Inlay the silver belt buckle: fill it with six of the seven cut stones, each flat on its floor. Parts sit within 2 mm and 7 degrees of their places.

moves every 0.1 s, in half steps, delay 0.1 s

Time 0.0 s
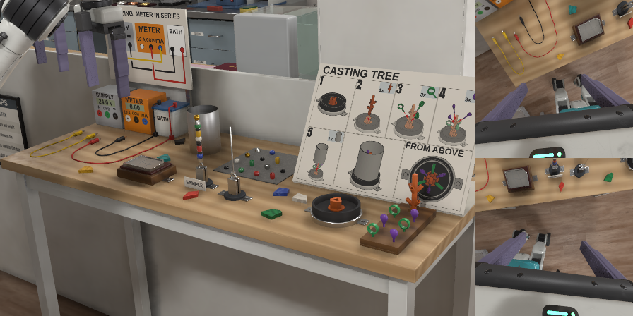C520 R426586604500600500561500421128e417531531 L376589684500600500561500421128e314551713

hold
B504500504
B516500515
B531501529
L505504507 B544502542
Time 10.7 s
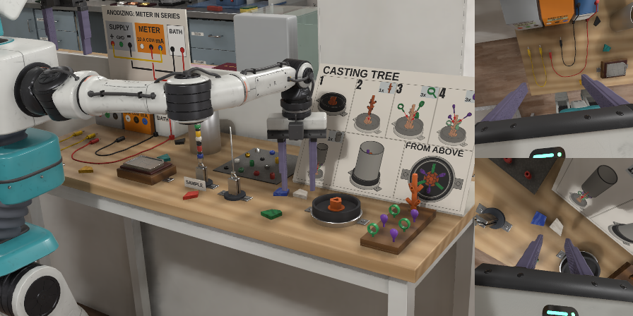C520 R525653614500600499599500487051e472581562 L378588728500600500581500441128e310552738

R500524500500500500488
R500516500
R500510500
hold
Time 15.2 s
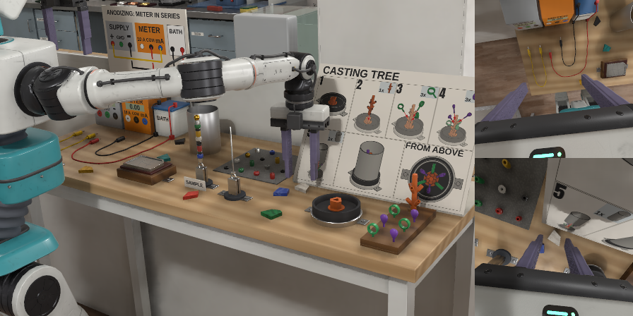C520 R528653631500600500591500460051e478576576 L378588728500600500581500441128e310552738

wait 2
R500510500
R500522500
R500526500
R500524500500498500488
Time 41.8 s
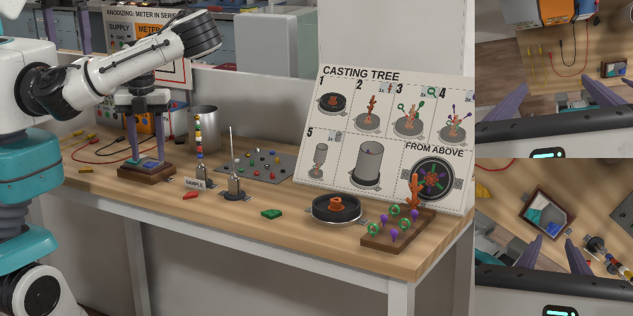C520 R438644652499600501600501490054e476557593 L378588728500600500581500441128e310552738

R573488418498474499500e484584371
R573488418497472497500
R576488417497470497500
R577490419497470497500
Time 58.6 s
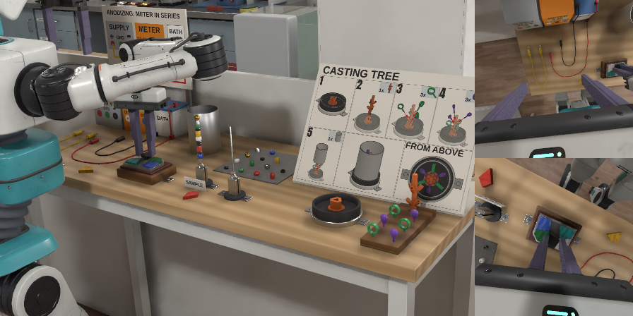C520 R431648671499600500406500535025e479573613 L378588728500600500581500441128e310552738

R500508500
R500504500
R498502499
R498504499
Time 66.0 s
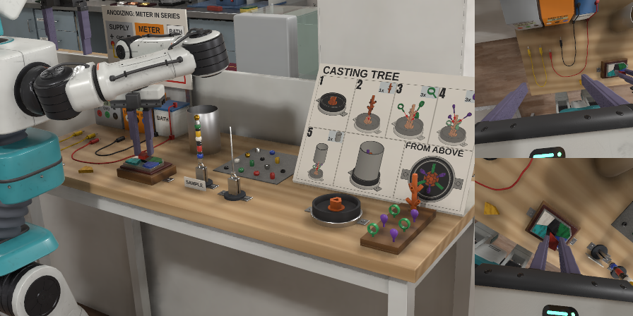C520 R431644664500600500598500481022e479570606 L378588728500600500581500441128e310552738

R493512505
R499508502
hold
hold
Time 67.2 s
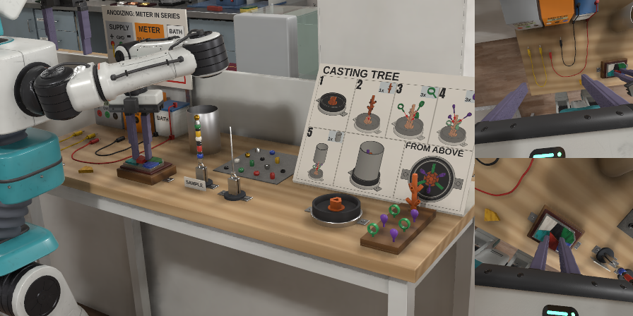C520 R430648666500600500598500479022e479571610 L378588728500600500581500441128e310552738

R502506501
hold
hold
hold
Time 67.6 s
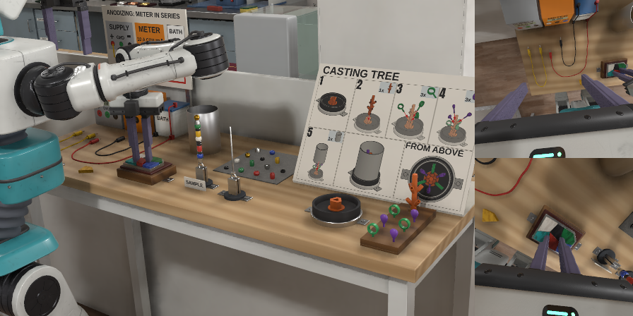C520 R430649666500600500598500479022e479572610 L378588728500600500581500441128e310552738

R500502500
hold
hold
R500500500500500500510
R500500500500500500506
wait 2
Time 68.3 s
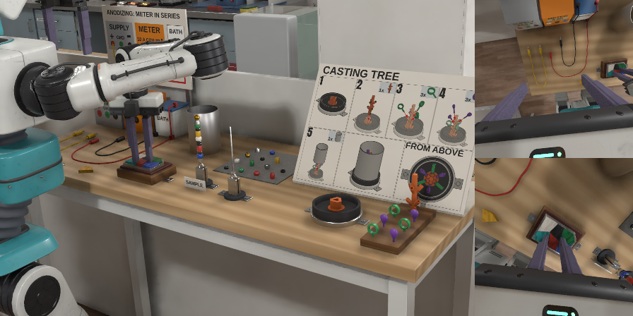C520 R430649666500600500598500479032e479572610 L378588728500600500581500441128e310552738

hold
hold
hold
hold
R500488500
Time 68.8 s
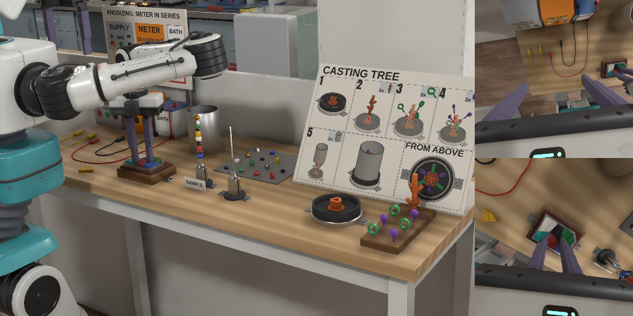C520 R430649666500600500598500479028e479572610 L378588728500600500581500441128e310552738

R500474500500500500540
R500452500500500500540
R500434500500500500540
R502420501500500500540
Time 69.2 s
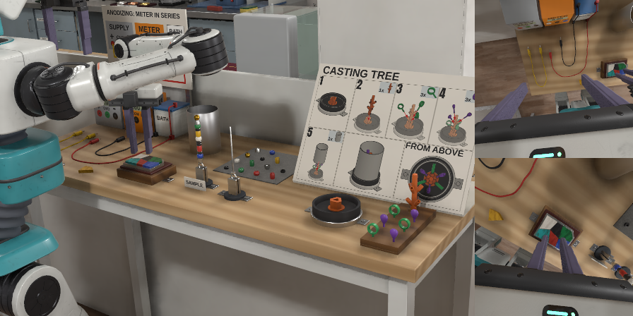C520 R430642666500600500598500479028e479569609 L378588728500600500581500441128e310552738

R500414500500500500540
R500422500497500500540e491460495
R500438500497500500540
R500458500500500500540
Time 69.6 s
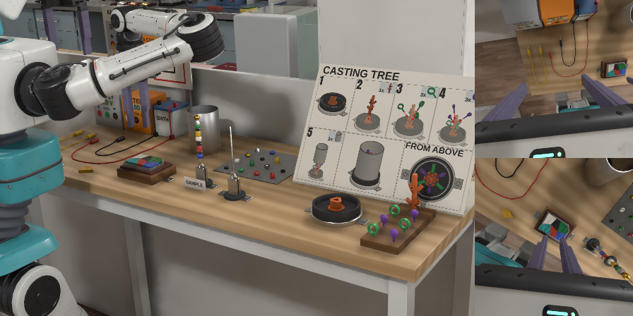C520 R430624666500600500598500479032e477562607 L378588728500600500581500441128e310552738

R500476500500500500537
R500490500
hold
hold
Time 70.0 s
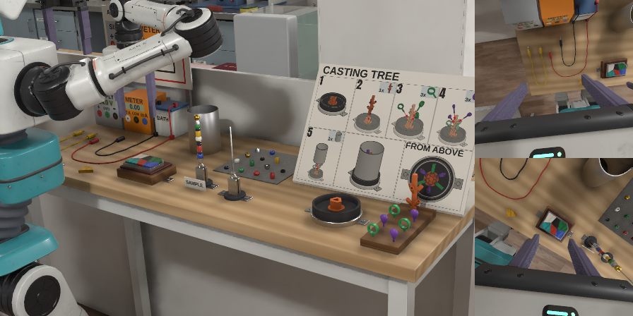C520 R430620666500600500598500479068e476559607 L378588728500600500581500441128e310552738

hold
hold
R500500500
hold
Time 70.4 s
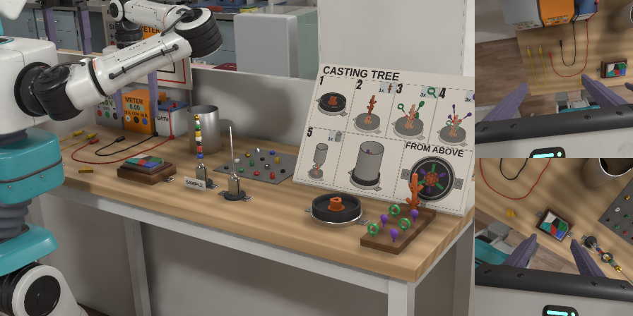C520 R430620666500600500598500479080e476559607 L378588728500600500581500441128e310552738

hold
hold
hold
hold
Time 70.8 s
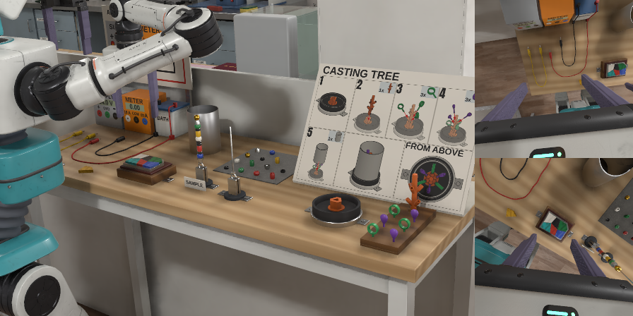C520 R430620666500600500598500479080e476559607 L378588728500600500581500441128e310552738

done
